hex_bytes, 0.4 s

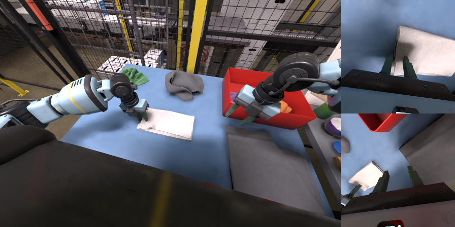R 248 362 237, -17 98 4, 80 16 -58, 51. L -140 481 313, 18 98 -4, 96 -19 -20, 27. Base. Head 14 54. Camera 499, 0 81 58, 100 0 0

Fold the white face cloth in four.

80080080080080080089D7FB83B80D81B7F77FFE53800800800800800
